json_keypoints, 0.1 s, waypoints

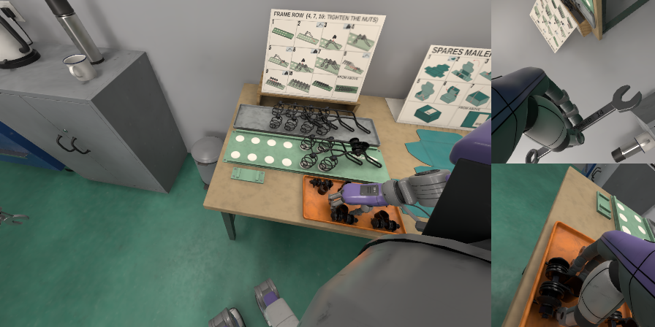R 154 -406 19, -1 -1 -100, 79 61 -2, 39, tips 15 19 124, 24 74 125, 6 74 125, -10 40 66. L 495 346 239, 100 -1 0, 1 100 0, 7, tips 14 -37 125, 22 -59 126, 4 -59 126, -10 -41 66. Base. Head -30 55. Camera 134 -36 560, 50 -29 -82, -50 -87 0
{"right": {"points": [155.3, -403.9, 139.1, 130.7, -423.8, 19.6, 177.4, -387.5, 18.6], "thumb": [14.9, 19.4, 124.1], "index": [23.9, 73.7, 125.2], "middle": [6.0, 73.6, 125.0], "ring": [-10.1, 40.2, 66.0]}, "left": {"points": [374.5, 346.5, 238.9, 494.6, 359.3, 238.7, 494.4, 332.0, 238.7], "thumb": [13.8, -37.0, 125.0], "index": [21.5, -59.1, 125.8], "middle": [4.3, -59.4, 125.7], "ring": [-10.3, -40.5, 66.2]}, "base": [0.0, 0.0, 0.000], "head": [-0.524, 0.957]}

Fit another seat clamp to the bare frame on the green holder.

{"right": {"points": [159.0, -403.3, 148.0, 135.0, -421.9, 28.3, 181.5, -386.4, 27.7], "thumb": [15.1, 20.4, 124.2], "index": [23.4, 72.9, 125.1], "middle": [5.9, 73.1, 125.2], "ring": [-10.1, 40.0, 65.4]}, "left": {"points": [374.3, 345.7, 239.2, 494.4, 354.8, 239.1, 494.2, 334.8, 239.0], "thumb": [15.3, -54.5, 119.1], "index": [20.9, -50.5, 122.8], "middle": [3.9, -52.0, 122.5], "ring": [-10.3, -40.8, 65.4]}, "base": [-0.1, -0.2, 0.000], "head": [-0.521, 0.956]}
